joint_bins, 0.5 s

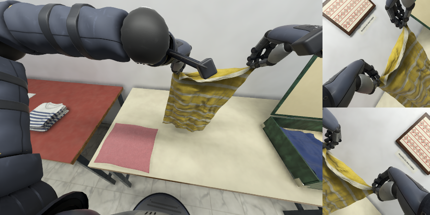R joints 85 54 -37 127 63 -93 40, 494 -207 477, 47 1 -88, 84 28 46, 0, tips 17 46 121, 21 57 126, 4 53 124, -13 50 122, -28 52 110. L joints 125 32 -90 124 62 -78 72, 486 17 441, 47 1 -88, -81 40 -43, 0, tips 16 -45 121, 20 -58 124, 4 -59 125, -13 -55 122, -27 -57 109. Torso joints 701. Base. Head 10 45. Camera 130 14 615, 70 12 -71, 17 -99 0

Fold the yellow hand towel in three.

117 149 133 161 144 128 150 0 128 128 128 128 128 128 128 128 128 128 128 128 128 128 128 121 125 125 161 122 113 162 0 128 128 128 128 128 128 128 128 128 128 128 128 128 128 128 127 128 128 128 128 128
